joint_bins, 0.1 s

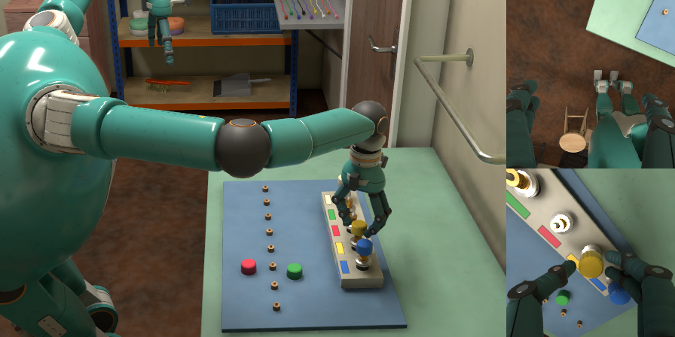R joints 95 69 -76 73 -84 83 -100, 586 -359 97, 0 0 -100, 56 -83 0, 36, tips 0 -27 145, 12 26 146, -12 26 147. L joints 126 86 -69 130 -55 97 -14, 323 207 313, 0 0 -100, 0 -100 0, 126, tips 0 75 145, 12 -74 147, -12 -74 147. Torso joints 430. Base. Camera -6 -1393 880, 29 82 -49, 94 -33 0

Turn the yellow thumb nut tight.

127 128 130 128 127 128 87 72 128 128 128 128 128 128 128 128 128 128 128 128 128 128 128 128 255 128 128 128 128 128 128 128 128 128 128 128 128 128
